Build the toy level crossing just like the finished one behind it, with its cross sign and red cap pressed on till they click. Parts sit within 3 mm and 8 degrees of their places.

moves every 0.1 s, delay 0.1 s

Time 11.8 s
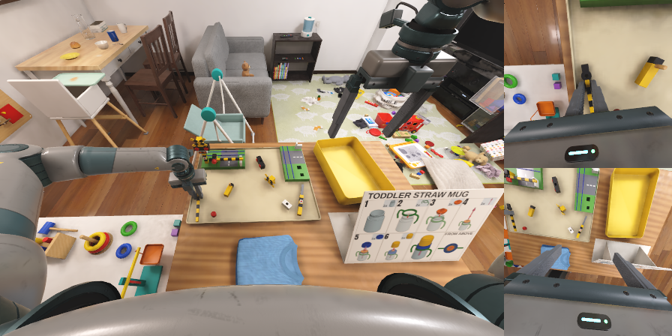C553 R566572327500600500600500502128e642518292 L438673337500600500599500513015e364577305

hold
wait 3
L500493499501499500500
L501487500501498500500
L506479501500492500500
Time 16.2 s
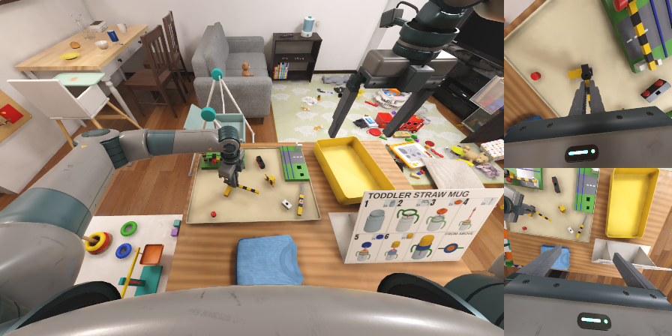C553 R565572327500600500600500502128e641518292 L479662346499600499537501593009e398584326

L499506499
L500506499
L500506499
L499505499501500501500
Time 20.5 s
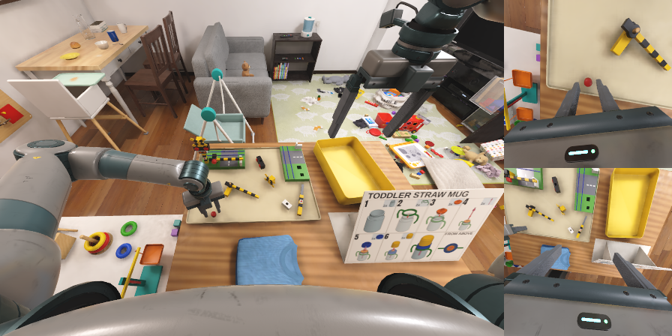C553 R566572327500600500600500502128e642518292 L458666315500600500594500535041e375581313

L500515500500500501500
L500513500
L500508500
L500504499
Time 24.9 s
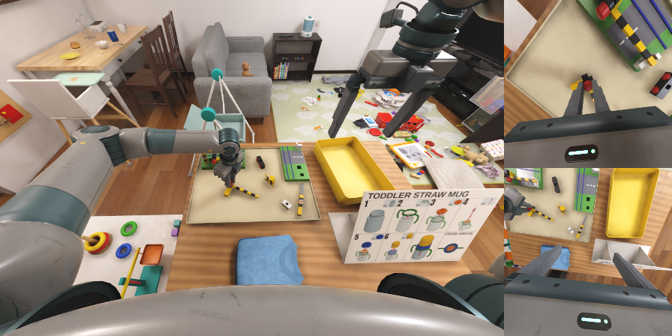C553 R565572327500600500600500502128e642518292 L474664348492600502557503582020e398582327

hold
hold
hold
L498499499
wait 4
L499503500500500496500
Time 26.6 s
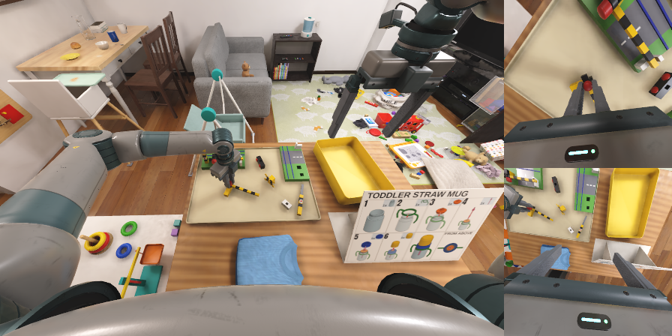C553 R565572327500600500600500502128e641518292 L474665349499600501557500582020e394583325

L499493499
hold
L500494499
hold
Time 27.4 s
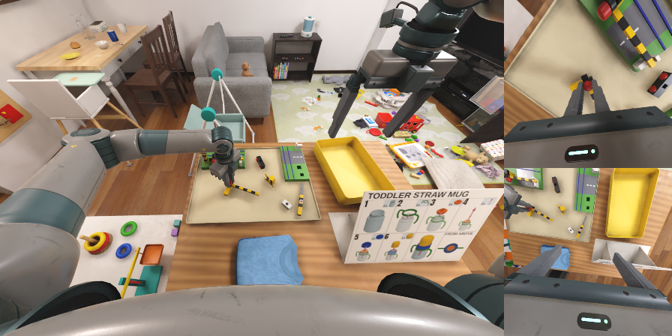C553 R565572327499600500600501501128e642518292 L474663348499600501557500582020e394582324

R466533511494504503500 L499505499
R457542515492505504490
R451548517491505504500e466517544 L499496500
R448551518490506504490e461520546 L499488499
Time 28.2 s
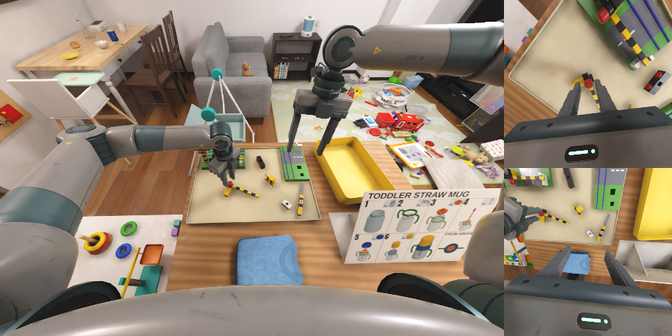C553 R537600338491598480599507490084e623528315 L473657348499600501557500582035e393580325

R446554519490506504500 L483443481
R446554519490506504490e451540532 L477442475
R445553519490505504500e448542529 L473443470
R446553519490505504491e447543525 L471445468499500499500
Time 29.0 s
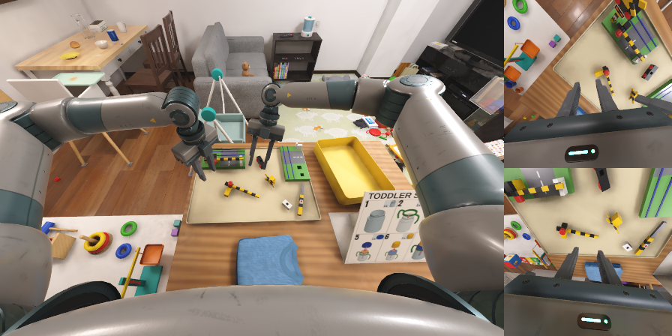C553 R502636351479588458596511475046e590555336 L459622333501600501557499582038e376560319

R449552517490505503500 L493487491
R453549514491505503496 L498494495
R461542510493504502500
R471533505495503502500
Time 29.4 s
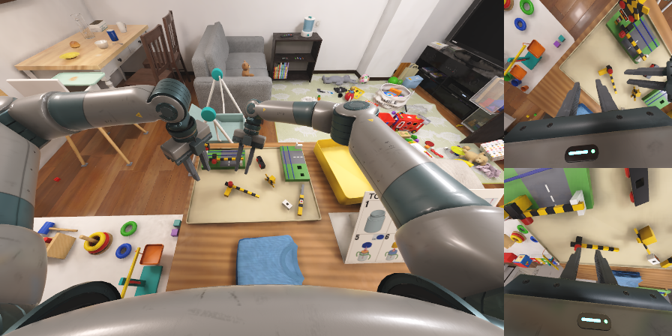C553 R485654357474582448594510468034e567572338 L456618330500600501557499582038e373557316

R482522501498502501500
R491513498
R497506498
hold
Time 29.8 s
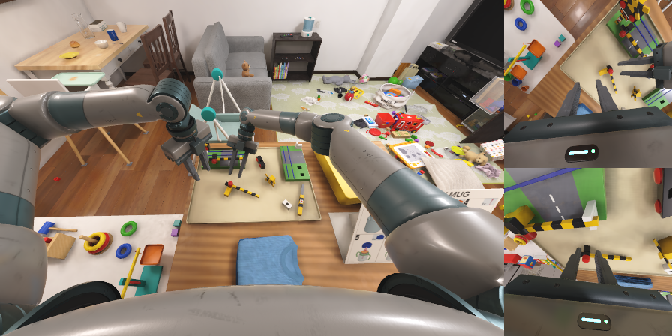C553 R479662358472580446594509466034e555580336 L457618330500600500557499582038e373556316

hold
R500499499
hold
hold
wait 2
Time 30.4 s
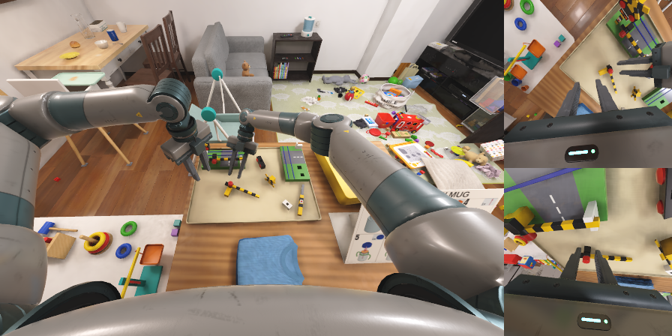C553 R478662358472580447593510466034e555581336 L457618330500600500557499582038e373557316

R502498498 L502498499
L503498499
R502498498
hold
hold
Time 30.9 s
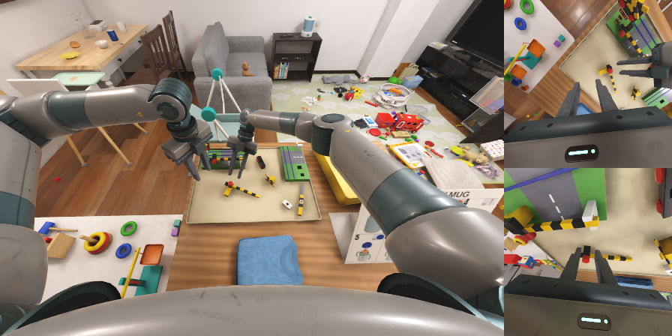C553 R479662358472580447593510466034e555581336 L457618330500600500557500582038e374556317

hold
R500502496
R498506493500500501500
R496512489
R494516487500499501500
R494518486
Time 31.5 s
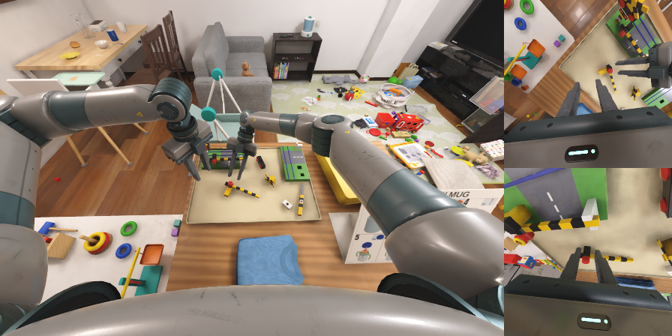C553 R478664356472580447593510466034e555582336 L457618330500600500557499582038e374556317

R494516487
R497511491
hold
hold
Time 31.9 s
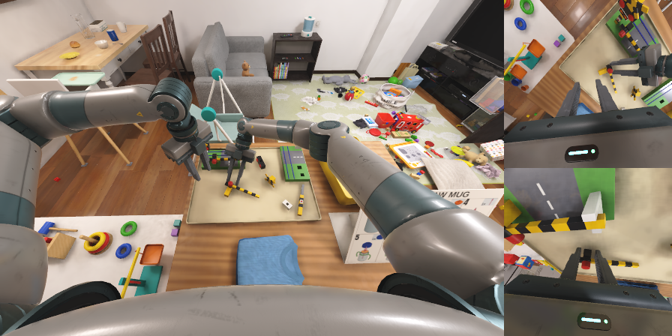C553 R476669352472580446594510467034e554586335 L457618330500600500557499582038e374556317

R501499499500500500466
hold
hold
hold
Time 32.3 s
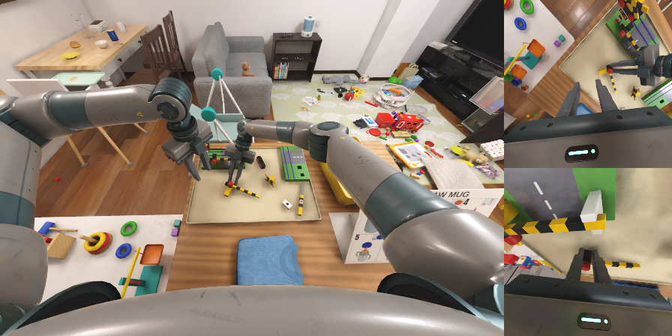C553 R476670352472579446594510467019e554586335 L457618330500600500557499582038e374556317

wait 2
R501493499
R502486499500501500500e504490503
R504477500499505499500
R508473500498510496500 L501499499
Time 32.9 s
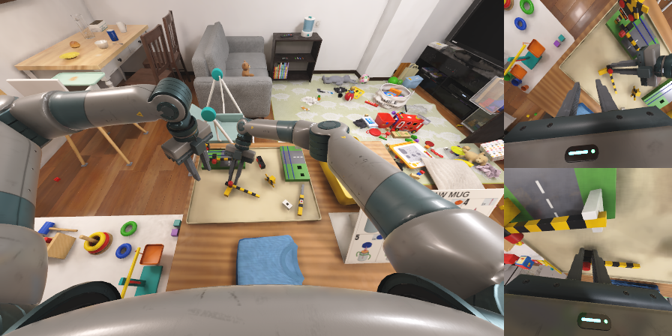C553 R476668352472580446594510466019e555585335 L457618330500600500557499582038e374556317

R515474502496518492500
R521477504494526488500
R527482506492533486500
R530486507491538484500
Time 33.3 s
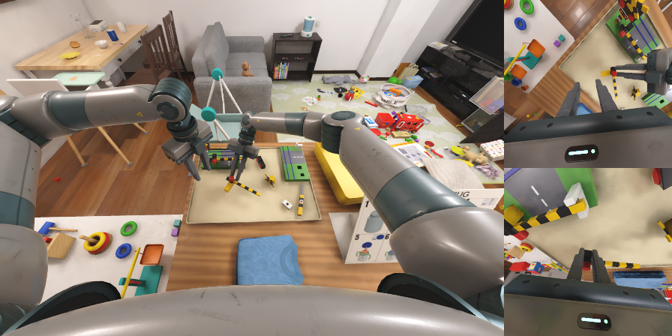C553 R480660353469580449587502450019e564578337 L457618330500600500557499582038e374556317

R532489508489541484500
R533491507488543484500e542482497
R533491508487543485500e541482495
R534491508486543486500e538482495
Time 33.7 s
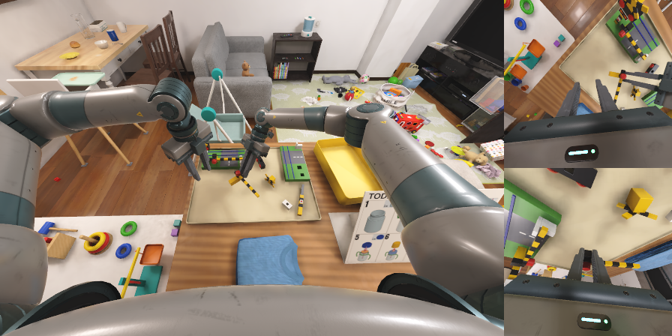C553 R489657356462581455554481418019e578572336 L457618330500600500557499582038e373556317

R533491508485542487500
R533492507484542487500
R533492507483542488500
R533491507482542489500
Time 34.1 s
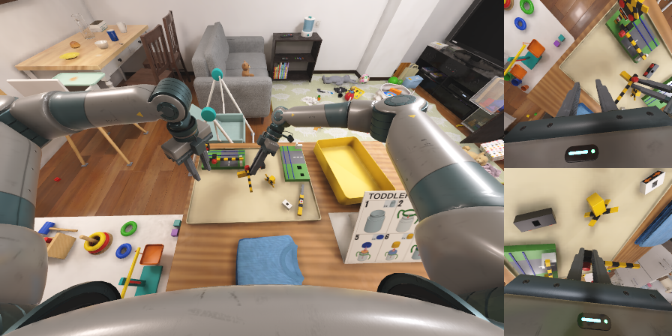C553 R500654359454581463506461408019e592566334 L457618330500600500557500582038e373556317

R533491508481542490500
R533491508481542491500
R533492508480542492500e530485487
R533491508479541493500
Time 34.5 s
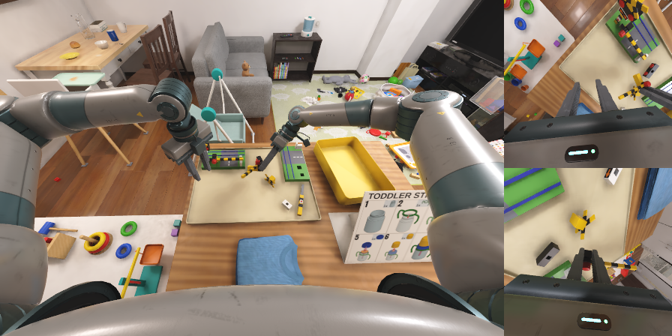C553 R511652361447579470459445428019e604561330 L457618330500600500557500582038e373556317

R533491508478541494500
R532491508477541494500
R532492507476540495500
R532492508475540496500
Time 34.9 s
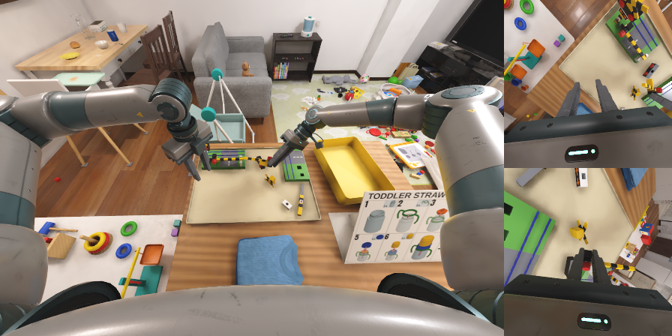C553 R522649364440577477429436471019e614556325 L457618330500600500557500582038e373557317

R532492508475539497500
R532492508474539498500
R532491508473539499500
R533491508473538500500e519493486
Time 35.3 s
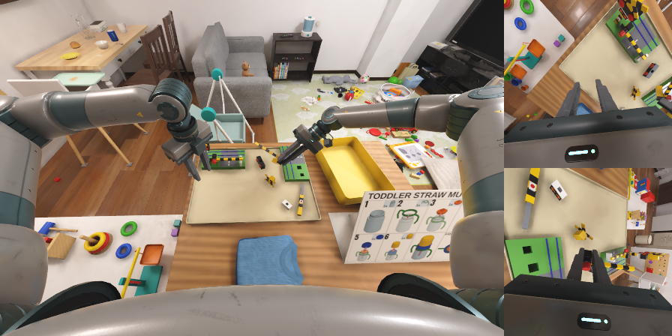C553 R533647367434573484425438524019e622553319 L457618330500600500557500582038e373557317

R532491507472537501500e517495487
R532491507471537502500e519501484
R532491508470536503500e520505483 Le500497500
R532492508470535503500e518506483
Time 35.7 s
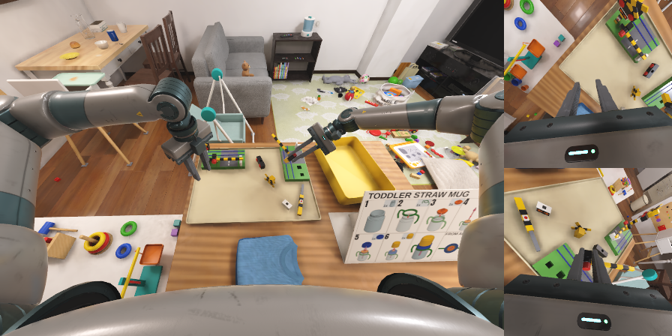C553 R543644370428569492447453571019e629551314 L457617330500600500557500582038e373556317

R530494507470533504500e516510484
R528498507471531505500
R524504506476526505500
R518509504482519504500
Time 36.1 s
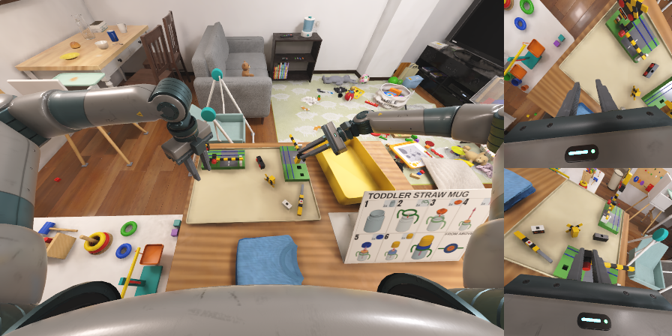C553 R554642373423563498483482597019e635553308 L457618330500600500557500582038e373556317

R511513502489512502500
R505515501494506501500
R501512500
R500508499499501500500
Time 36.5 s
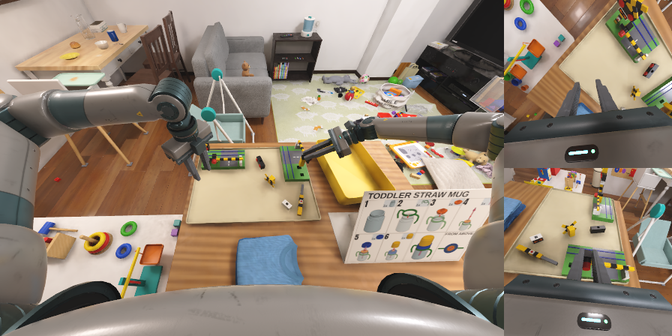C553 R559646374420560502501498600019e636557306 L457617330500600500557500582038e373556317

R500504499
hold
R499500499
hold
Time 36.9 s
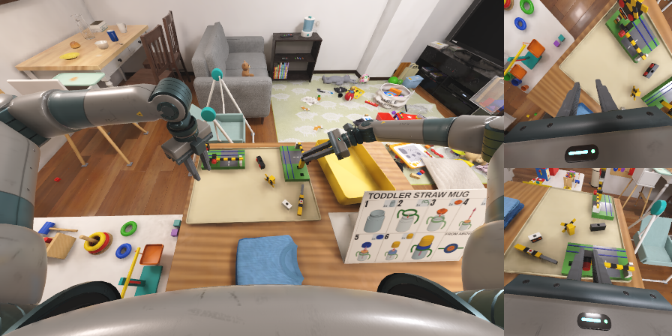C553 R559649374420560502502499600019e635559307 L457617330500600500557500582038e373556317

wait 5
R498498499
hold
hold
hold
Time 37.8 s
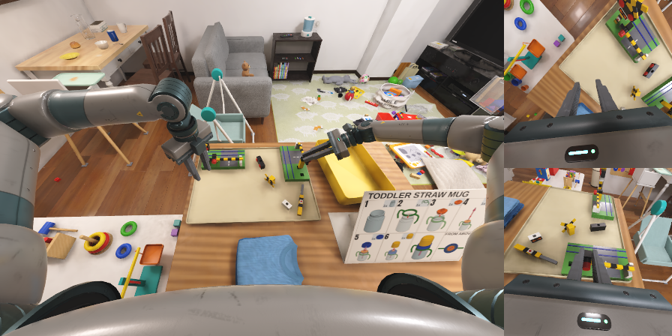C553 R559649374420560502501499600019e635559307 L457618330500600500557500582038e373556317

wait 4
R499500499
R498501499501500500500
R497502500
R497503499
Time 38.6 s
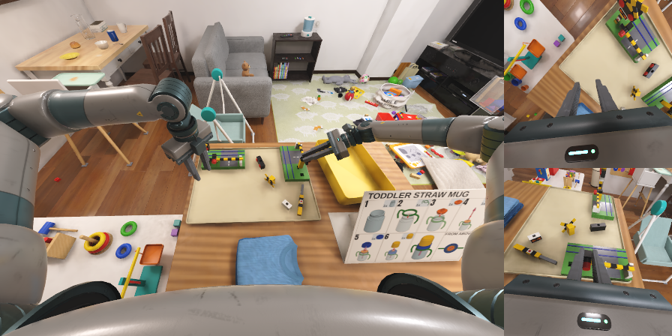C553 R558649374420560502501499600019e635559307 L457618330500600500557500582038e373556317

R498503499
R499504499
R500504499
R500505499
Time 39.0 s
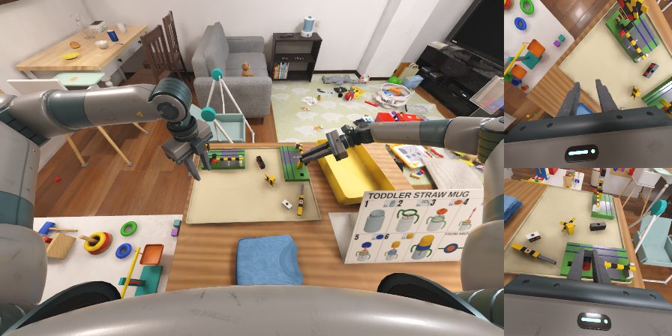C553 R558651374420560502502498600019e635560307 L457618330500600500557500582038e373556317

R500506498500499500500
R499506498500498500500
R499506499500497499500
R499506499
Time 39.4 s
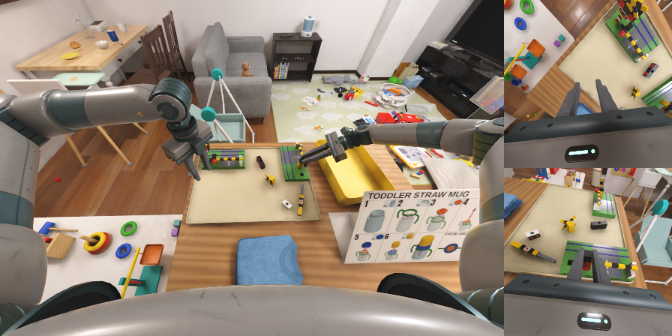C553 R558653374420560501500498600019e634562308 L457618330500600500557500582038e373556317

R499505499
R500503499
R500501499500500500515
R500500499
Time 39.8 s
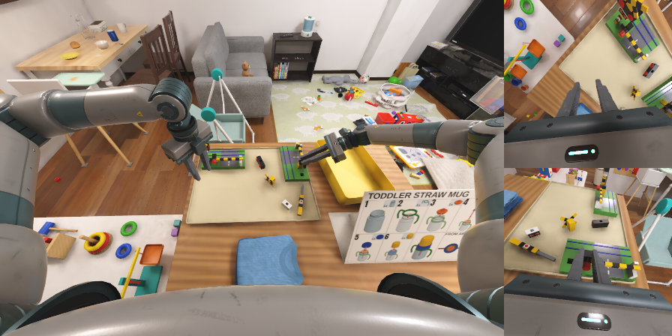C553 R558655374420561500499498600019e633563309 L457618330500600500557500582038e373556317

hold
hold
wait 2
R506493498501499500500
R512488496502497499500
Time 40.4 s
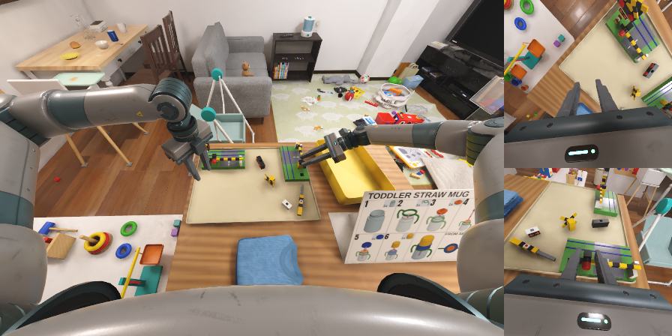C553 R558655374420560500499499600034e633563309 L457618330500600500557500582038e373556317

R515484490503493496500
R513485482505488492500
R506488472507481488500e504480498
R499491465509474485503e501480500
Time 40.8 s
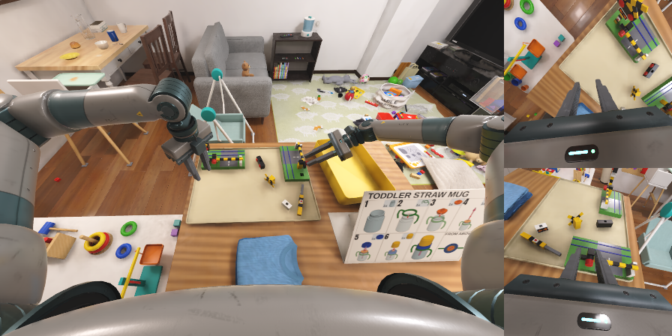C553 R562651371424565495489495599034e635559307 L457617330500600500557500582038e373556317

R493494460509469484500e496485505
R491496458509465485500e490485511
R490498456507463486500e485485515
R490499457504462488500e478485521
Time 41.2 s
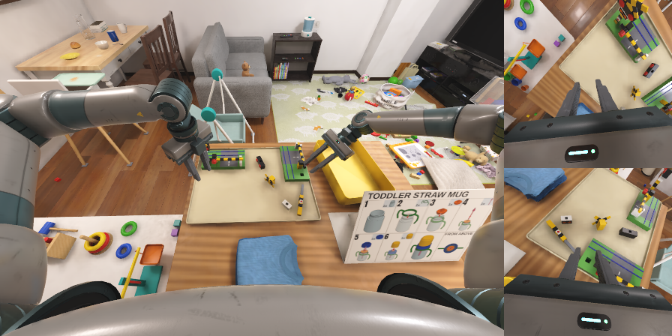C553 R560649358441578479454489588037e635553308 L457618330500600500557500582038e373556317

R490503461502461490500e472492526
R492509467499461492503e469505528
R494517475497463494500e463518530
R496525483496465496500e459525531
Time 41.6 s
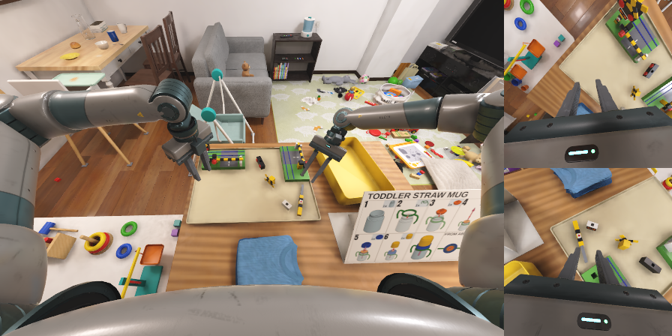C553 R557651346464584460420495559040e628549315 L457618330500600500557500582038e373556317

R497528488495472497500e459523528
R497527491496478498500e465522522
R498520492497487499500e475517515
R499514494
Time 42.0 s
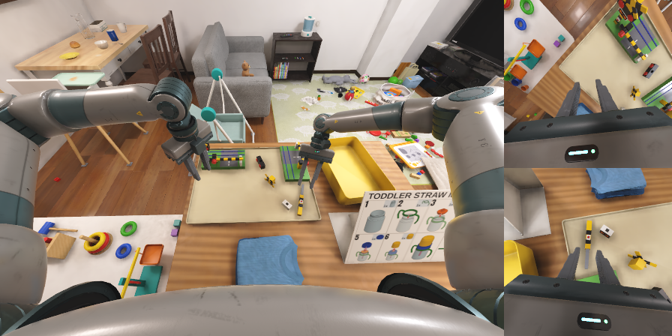C553 R556660341482583446405500531040e616556323 L457618330500600500557500582038e373556317

R500506496
hold
hold
hold
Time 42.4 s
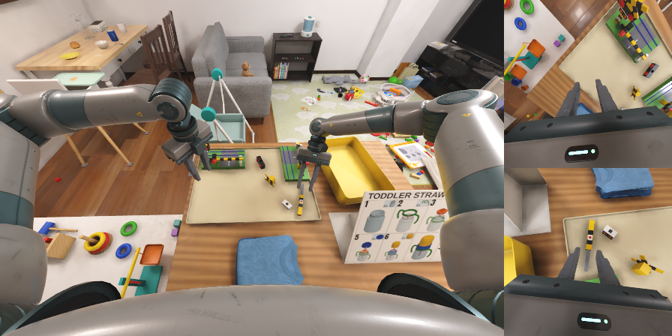C553 R556663340484582445404500528040e613559325 L457618330500600500557500582038e373556317

R499503497
R499507495500499500495
R498513492
R498515490500499501493
R497516489
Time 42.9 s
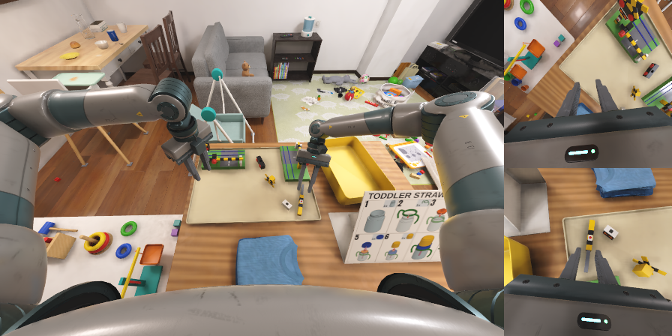C553 R556665339484582445404500528035e613560325 L457618330500600500557500582038e373556317

R498514489
R498509492
hold
hold
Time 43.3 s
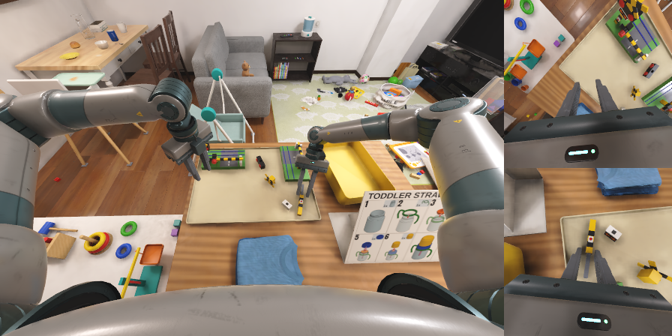C553 R555670336484582445404500527031e613563324 L457618330500600500557500582038e373556317

R500500499500500500469
R500500499
hold
hold
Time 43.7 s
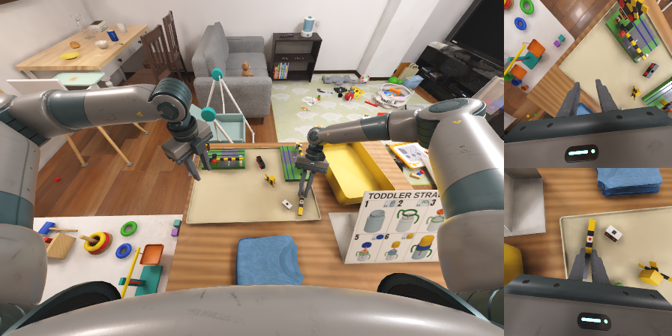C553 R555670336484582445404499527015e613563325 L457618330500600500557500582038e373556317

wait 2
R500494499
R500489500502499502500
R501481503504495507500
R501477507507491513500
R502474512511485520500
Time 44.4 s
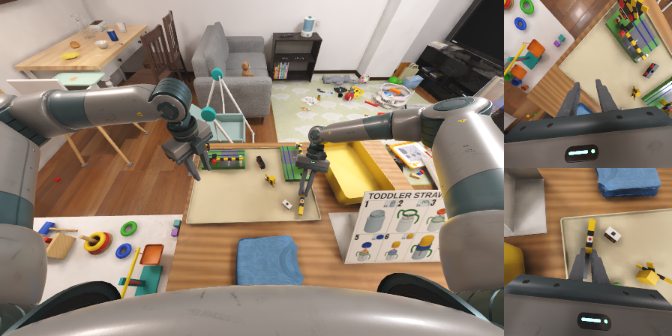C553 R555668336483582446403497526015e615562323 L457618330500600500557500582038e373556317

R503473515515480526500
R504473518519476530500
R504472520522474532500
R504472521525473532500
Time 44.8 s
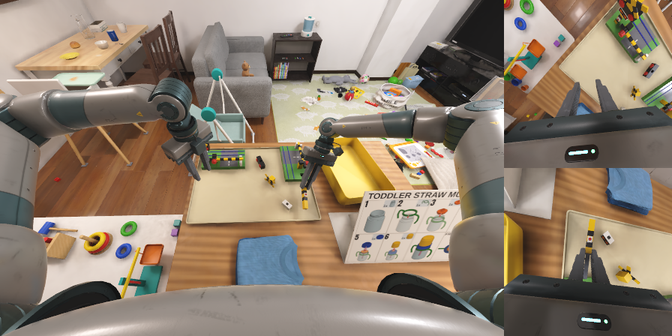C553 R556659341471584454405469503015e625560317 L457618330500600500557500582038e373556317

R503472521527472531500
R503472521529472530500
R503473520530473529500
R504472521532474528500e521509475
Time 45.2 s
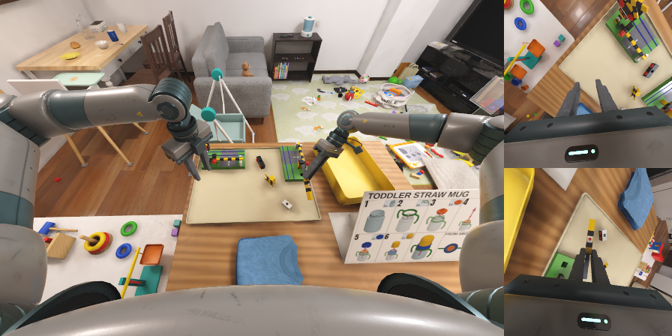C553 R557650349454582468427444461015e635561307 L457618330500600500557500582038e373556317

R504473521534474526500e519508476
R503472521536475525500
R503474520537476524500
R503480518538478522500
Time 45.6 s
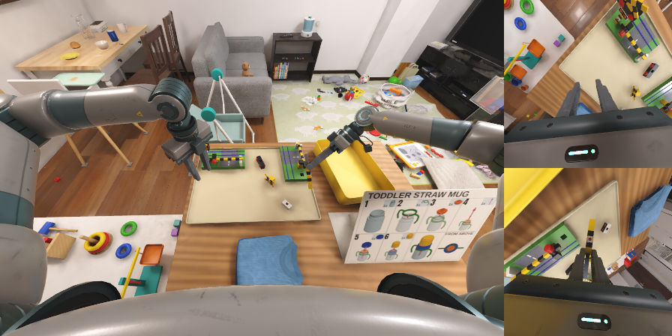C553 R559641356437575482462449423015e642564298 L457617330500600500557500582038e373556317

R503488515537479520500
R502498511534483517500
R501505507529486514500
R500510503520491509500
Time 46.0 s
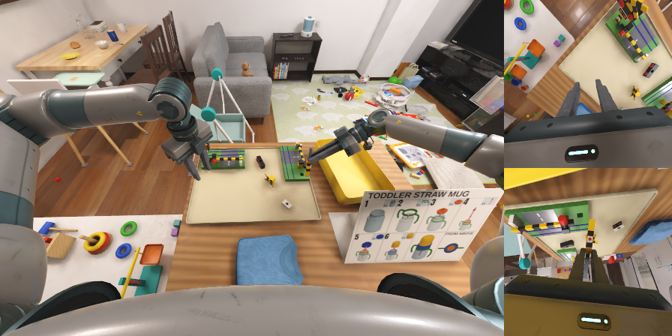C553 R560637362423564494492481402015e646570291 L457617330500600500557500582038e373555317

R499511500513495505500
R499510499
R499507499503499501500
R499504499
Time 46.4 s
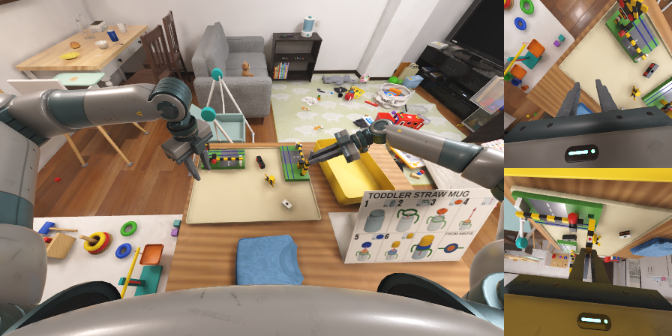C553 R560640362418558499501500400015e647575288 L457617330500600500557500582038e373555317

hold
R499500499
hold
hold
R499500499
